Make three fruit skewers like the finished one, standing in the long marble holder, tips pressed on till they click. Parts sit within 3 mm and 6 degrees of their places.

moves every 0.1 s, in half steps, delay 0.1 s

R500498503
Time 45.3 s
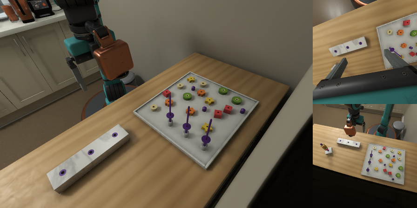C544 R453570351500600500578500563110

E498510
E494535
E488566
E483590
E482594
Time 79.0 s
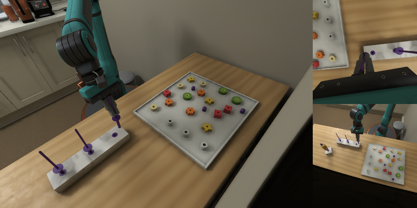C544 R453604348527594478436500423005

R474508472
R483514483
R492518494498500501500
R497522500
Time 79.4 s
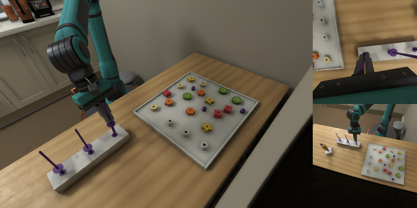C544 R449607343527594478436500423005

R498530501
R498536501
R498534501
R500526503
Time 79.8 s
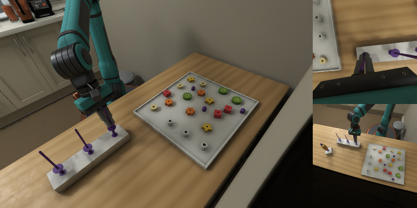C544 R449612343526594478436500423005

R500516503
hold
hold
hold
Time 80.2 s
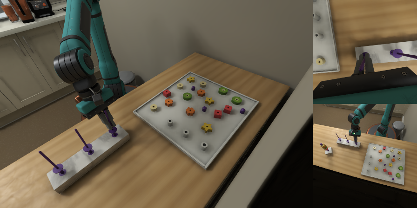C544 R449615343526594478436500423005

R500498503500500500521
hold
hold
hold
hold
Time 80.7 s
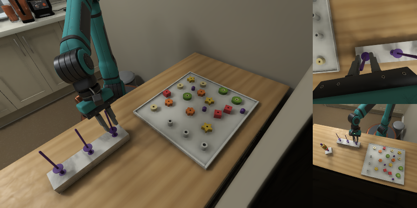C544 R449615343526594478436500423026

hold
hold
R498480501
R497460503
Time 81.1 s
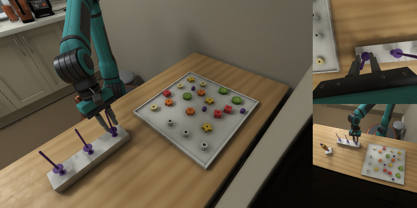C544 R449615343526594478436500423026

R494430505
R492406509
R491384511500498500500
R492374512500494500500
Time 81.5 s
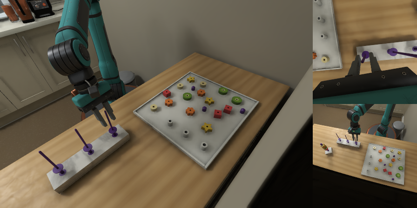C544 R448603344526594478436500423026

R502386514
R517410514500492500500
R545450518500492500500
R572484520500492500515
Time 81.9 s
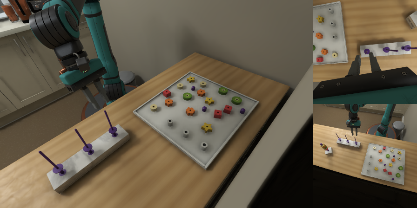C544 R449586345527594479439500421026

R599516524500490500500
R619532528500488500500
R631542533500486500500
R636544534500484497500
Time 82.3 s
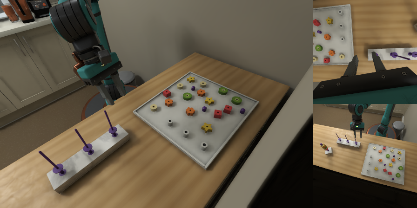C544 R465588349527594480443499418041

R638546532501484497500
R638548533501484497500
R637548533499484498500
R637548533499482498500
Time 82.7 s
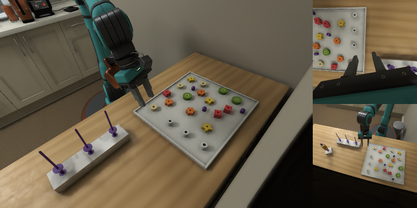C544 R488596354529594483451500413041

R639546533499482498500
R638546532501484497500
R638546533502484499500
R638546531501484497500
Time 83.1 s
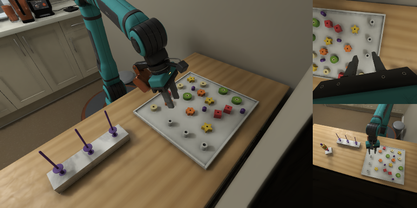C544 R511604359531594486459500409041

R638548532499486498500
R636552531499486498500
R630552531499488498500
R618550527501490497500
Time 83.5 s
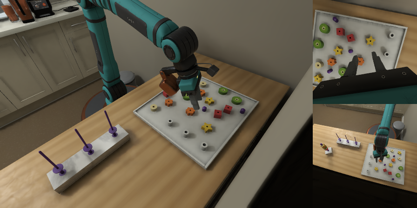C544 R534613364532594488467500406041

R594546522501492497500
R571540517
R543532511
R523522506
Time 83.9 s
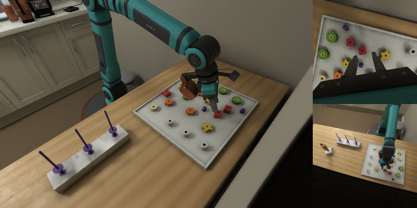C544 R549620368533594490471500404041

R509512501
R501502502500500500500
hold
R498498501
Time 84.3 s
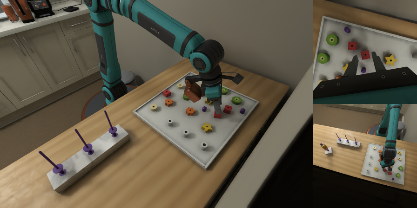C544 R552623368533594490471500404041

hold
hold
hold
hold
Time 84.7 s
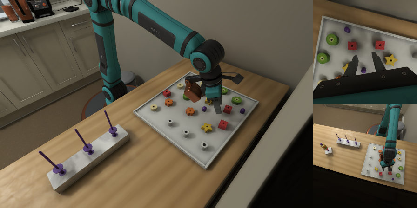C544 R552623368533594490471500404041

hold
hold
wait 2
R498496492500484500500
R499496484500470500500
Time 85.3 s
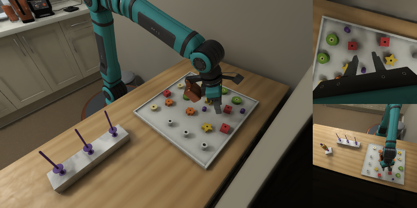C544 R552623368533594491472500404041

R500498477500458500500
R501498477500454500500
R501498480500452500500
R500496482500452498500
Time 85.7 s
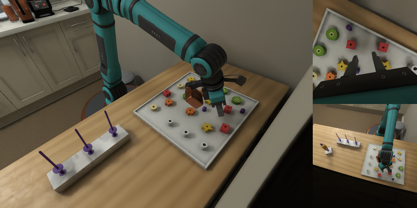C544 R552623364534594499497500400041

R500498482500452498500
R501498484500452500500
R502496484500452500500
R501496484500452500500
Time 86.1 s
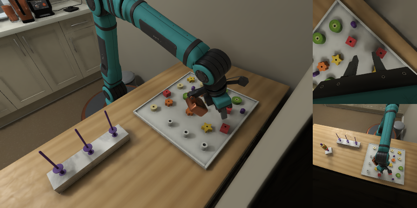C544 R552623361533594509525500403041

R500498484500454500500
R501498485500454500500
R500498485500454500500
R499498484500452500500
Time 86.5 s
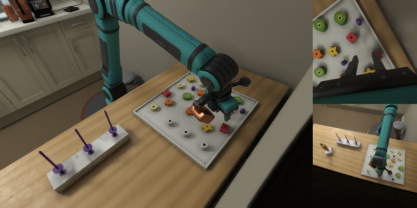C544 R553623358529594517550500413041

R498498483500454500500
R501498481500454500500
R500498480500454500500
R501498477500456500500
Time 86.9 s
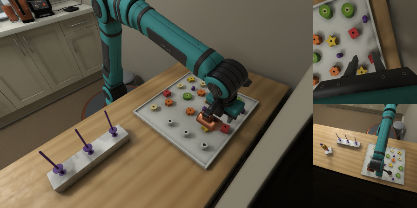C544 R553623355524594524571500430041

R502498473500464500500
R502498472500474500500
R502496473
R502496479
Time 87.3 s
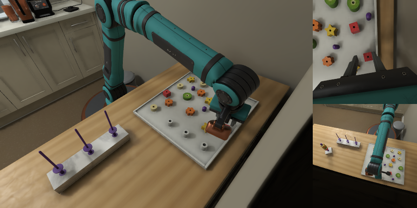C544 R553623350519594528582500443041

hold
R498498494
hold
hold
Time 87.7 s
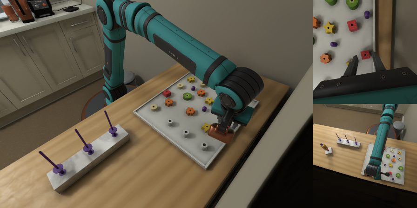C544 R553623349519594528583500444041

R498498501
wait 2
R499510503
R499522503
R499532503
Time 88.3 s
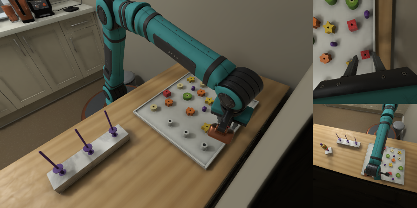C544 R553624349519594528583500444041

R498534501
R498528501
R498518501
R498510501
